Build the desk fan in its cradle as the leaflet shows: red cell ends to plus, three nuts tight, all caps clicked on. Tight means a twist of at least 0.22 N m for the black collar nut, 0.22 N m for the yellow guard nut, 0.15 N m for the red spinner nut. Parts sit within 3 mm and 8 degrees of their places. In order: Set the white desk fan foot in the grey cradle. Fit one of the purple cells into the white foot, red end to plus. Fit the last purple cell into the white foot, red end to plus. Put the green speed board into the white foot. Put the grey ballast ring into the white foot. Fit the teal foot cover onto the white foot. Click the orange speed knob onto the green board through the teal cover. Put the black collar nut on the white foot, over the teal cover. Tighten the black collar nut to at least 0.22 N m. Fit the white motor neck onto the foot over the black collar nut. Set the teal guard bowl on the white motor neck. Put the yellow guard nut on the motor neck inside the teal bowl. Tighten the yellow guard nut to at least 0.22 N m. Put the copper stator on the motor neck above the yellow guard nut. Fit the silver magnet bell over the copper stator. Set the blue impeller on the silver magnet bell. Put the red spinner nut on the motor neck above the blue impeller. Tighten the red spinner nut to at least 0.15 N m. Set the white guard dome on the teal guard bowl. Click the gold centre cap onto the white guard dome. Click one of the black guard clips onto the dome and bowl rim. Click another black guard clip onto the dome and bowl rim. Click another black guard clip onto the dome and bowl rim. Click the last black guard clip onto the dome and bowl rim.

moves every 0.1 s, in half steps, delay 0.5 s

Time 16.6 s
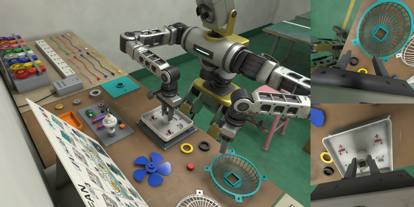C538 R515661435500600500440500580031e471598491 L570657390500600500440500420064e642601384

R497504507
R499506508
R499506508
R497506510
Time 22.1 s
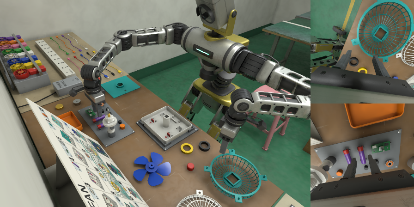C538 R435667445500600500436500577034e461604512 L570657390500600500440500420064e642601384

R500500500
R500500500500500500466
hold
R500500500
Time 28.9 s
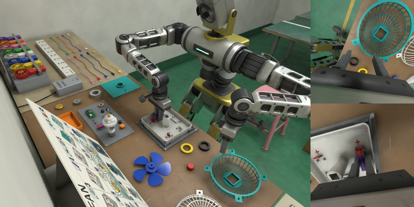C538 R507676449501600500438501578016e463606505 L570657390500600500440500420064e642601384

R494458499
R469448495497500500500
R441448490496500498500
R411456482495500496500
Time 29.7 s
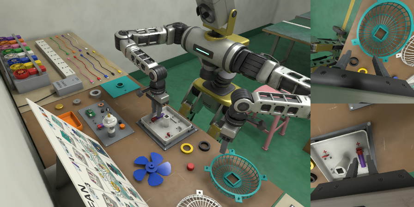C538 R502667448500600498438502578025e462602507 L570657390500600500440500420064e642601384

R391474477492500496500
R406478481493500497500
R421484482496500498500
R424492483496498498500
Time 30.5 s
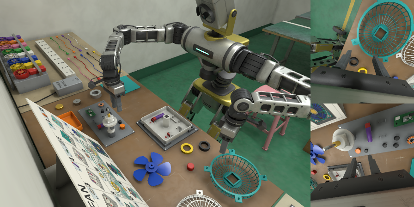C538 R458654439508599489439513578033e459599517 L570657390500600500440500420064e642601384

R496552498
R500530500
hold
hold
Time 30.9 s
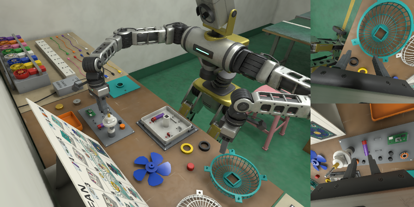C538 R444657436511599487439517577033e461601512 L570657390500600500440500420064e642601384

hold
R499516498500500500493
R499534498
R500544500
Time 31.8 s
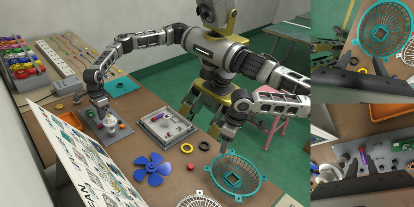C538 R443670435511599486439517577026e462608510 L570657390500600500440500420064e642601384

hold
hold
hold
hold
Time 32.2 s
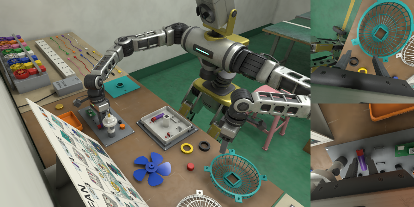C538 R443675435511599486439517577026e462611510 L570657390500600500440500420064e642601384

hold
R500474500
R500444500
R500412500
R506394498500500500500e495444506
R529398496e497444510
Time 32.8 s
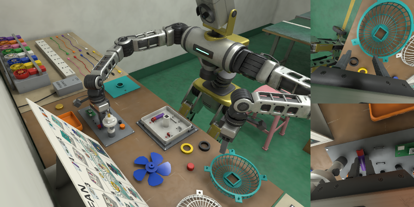C538 R443676435511599486439517577016e462611510 L570657390500600500440500420064e642601384

R554420494
R570446492
R576464490
R584486490
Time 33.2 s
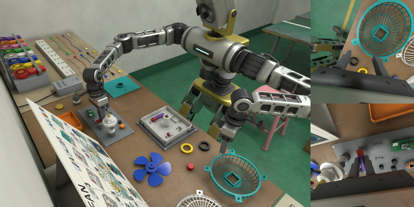C538 R443665435510598486439517577016e461606511 L570657390500600500440500420064e642601384

R585502489
R585512489
R588516489
R604520488
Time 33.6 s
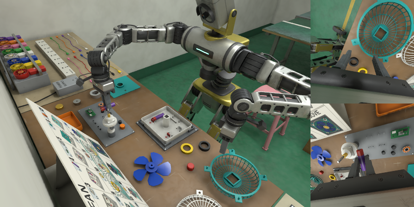C538 R453647434510599486439517577016e461597513 L570657390500600500440500420064e642601384

R619524485500500500500
R628526483
R631526484
R631526484
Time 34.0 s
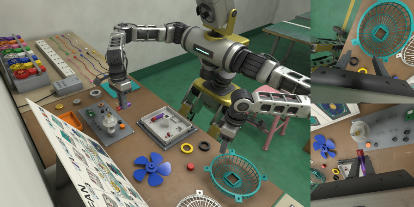C538 R471646432510599486439517577016e461596512 L570657390500600500440500420064e642601384

R623528484
R597542488
R566558493
R534562496e513524481
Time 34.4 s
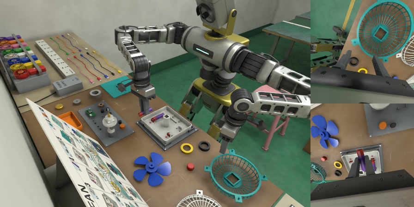C538 R495651429510599486439517577016e464597504 L570657390500600500440500420064e642601384

R510554497
R500532500
hold
hold
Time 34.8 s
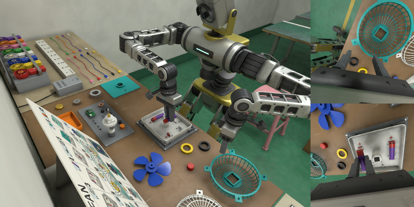C538 R520658426510599487439517577016e471599491 L570657390500600500440500420064e642601384

hold
R498502501
R498506501
R500508500
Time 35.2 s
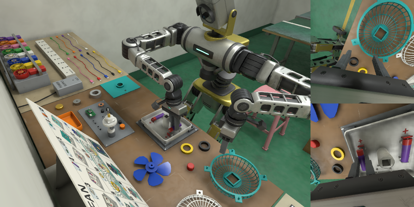C538 R524669426510599486439517577016e473604488 L570657390500600500440500420064e642601384

R499510498
R500510500
R500510500
R500510500
R500510500
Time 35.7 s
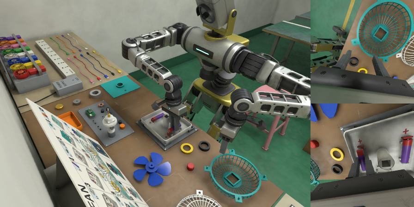C538 R524670426510599486439517577016e473604488 L570657390500600500440500420064e642601384

R500508500
R500510500
R500512500
R498512501
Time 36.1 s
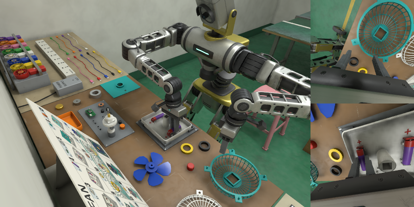C538 R524672426510599486439517577016e473605488 L570657390500600500440500420064e642601384

R498514501
R498514501
R498514501
R498514501
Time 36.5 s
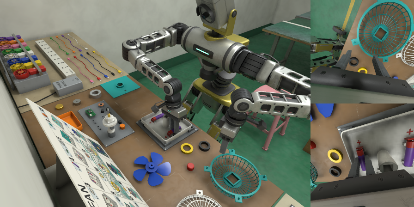C538 R524673426510598486439517577016e473606488 L570657390500600500440500420064e642601384

R498516501
hold
hold
R498508501
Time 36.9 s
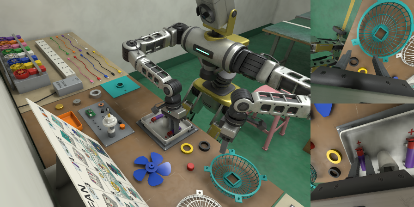C538 R524675426510598486439518577016e473607488 L570657390500600500440500420064e642601384

R500502500501500502514
R500500500500500500509
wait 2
R498498501
R498478501
R500454500
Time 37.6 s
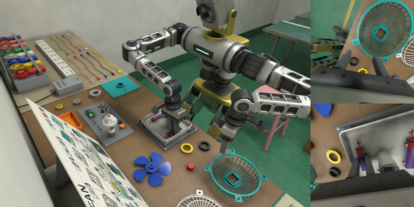C538 R524675425511598486439518577023e473607488 L570657390500600500440500420064e642601384

R500430500
R496420501
R485434503501500502500
R474458508
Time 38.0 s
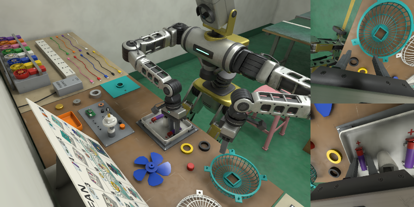C538 R524674426511598486439518577025e473607488 L570657390500600500440500420064e642601384

R462482512503500500500
R456496514503500500500
R458502513
R462502512501500502540
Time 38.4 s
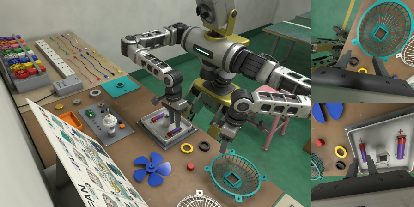C538 R524664426511598486439518577025e472600489 L570657390500600500440500420064e642601384

R462504512501500502540
R459504514501500502540
R444504518504500502520
R426506523
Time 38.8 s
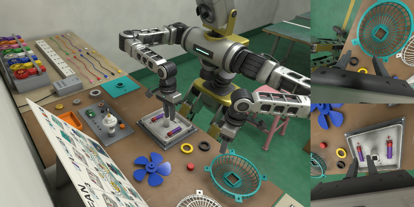C538 R516656428510599487439516577025e469597494 L570657390500600500440500420064e642601384

R403508529504498502500
R388510535505498504500
R382510537505500504500
R382510537505500504500
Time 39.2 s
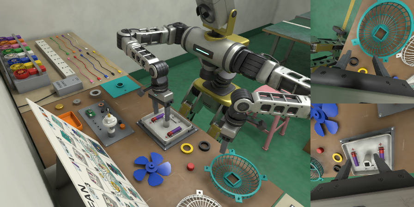C538 R508656431509599488439515577080e466598499 L570657390500600500440500420064e642601384

R382510537505500504500
R382510537505500507500
R380510538505500507500
R380510538505500504500e497500520
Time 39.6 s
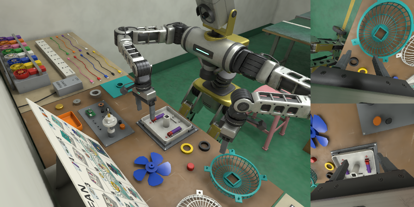C538 R489658437507599491437512577086e461599510 L570657390500600500440500420064e642601384

R380510538505500504500e498500511
R383508536503500505500e499502498
R389508534503498505500
R402508530503498505500
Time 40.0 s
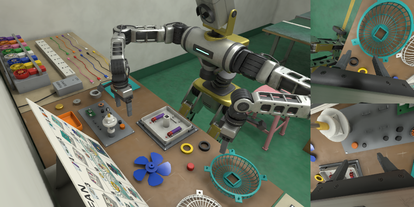C538 R466660443505600494437508577086e459600519 L570657390500600500440500420064e642601384

R429514521
R459516512502500503500
R481512504
hold
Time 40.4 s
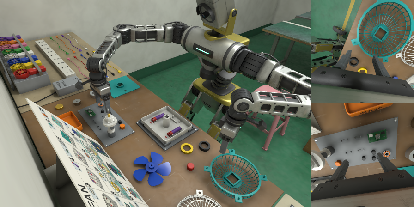C538 R438662452502600498437503578086e458600522 L570657390500600500440500420064e642601384

hold
hold
hold
R500520500
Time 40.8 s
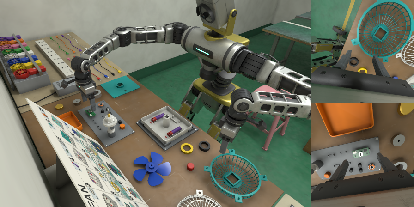C538 R422665457500600500436500577086e459602519 L570657390500600500440500420064e642601384

R502540499
R502552499
R500546500
R500528500
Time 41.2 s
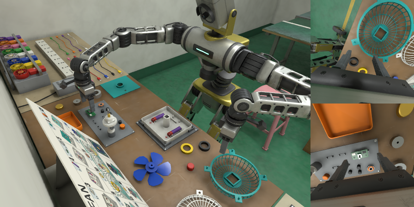C538 R421665457500600500436500577086e459603518 L570657390500600500440500420064e642601384

hold
hold
R500500500500500500460
R500500500500500500460
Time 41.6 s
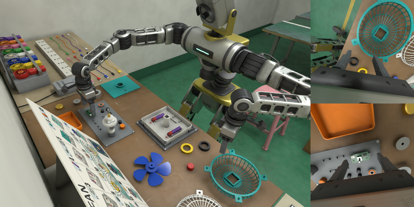C538 R421671457500600500436500577086e459606518 L570657390500600500440500420064e642601384

R500500500500500500460
R500500500500500500460
R500500500500500500490
R500500500500500500490
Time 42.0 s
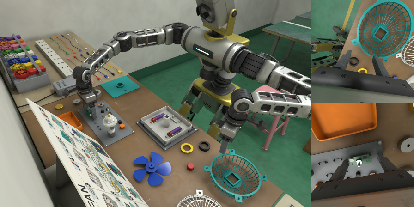C538 R421676457500600500436500577086e460608517 L570657390500600500440500420064e642601384

R500500500500500500490
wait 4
R504478499
R516456498
R550448494
R585458492
R610468489
R623474487
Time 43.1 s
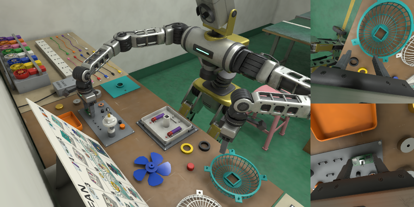C538 R421676457500600500436500577059e460608517 L570657390500600500440500420064e642601384

R629478485
R629478485500502497500e501482494
R630480486e503480483
R628480488
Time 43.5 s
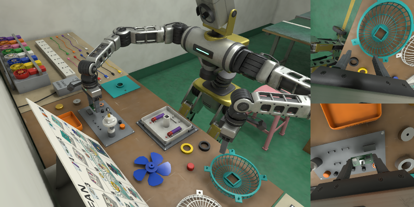C538 R431667456499600500436499577059e458602523 L570657390500600500440500420064e642601384

R629480485
R628478483
R623480487
R614482488
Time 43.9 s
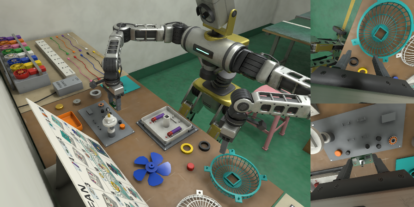C538 R457661453499600500437499577059e458599525 L570657390500600500440500420064e642601384

R604486488
R597492488
R595506489
R594524490500502500500
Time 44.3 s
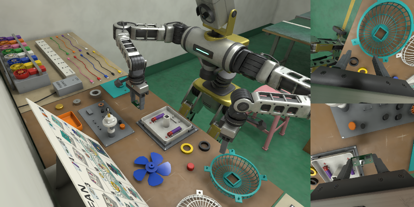C538 R485657450499600500437500578059e459595518 L570657390500600500440500420064e642601384

R580550492
R561568493
R537570496
R516556498
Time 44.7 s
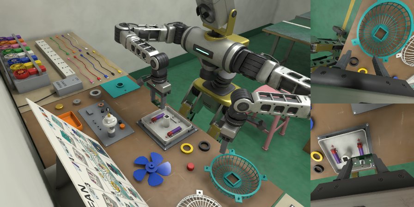C538 R507654448500600500437500578059e464593505 L570657390500600500440500420064e642601384

R504532499
hold
hold
hold
